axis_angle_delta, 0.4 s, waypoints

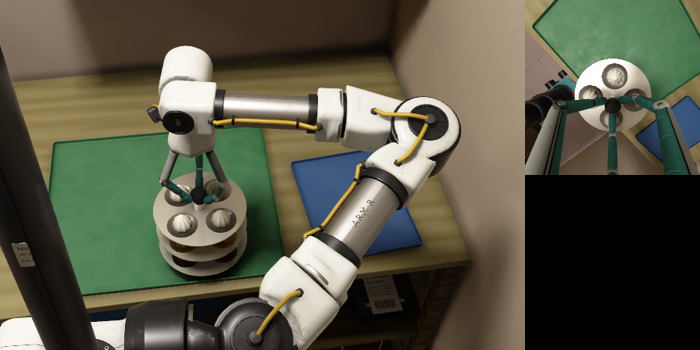R 458 -129 186, -1 0 -100, 40 -92 -1, 25, tips 0 -18 199, 17 9 199, -16 10 199. Base. Camera -328 -182 1164, 64 -6 -76, -8 -100 1

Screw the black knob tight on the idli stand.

position: 0.0 0.0 0.1; rotation: 0.00 0.00 -1.00 13.6; gripper: 1.0; thumb: 0.0 1.0 -0.3; index: -1.5 -0.7 -0.5; middle: 1.3 -0.8 -0.5
base: 0.0 0.0 0.0
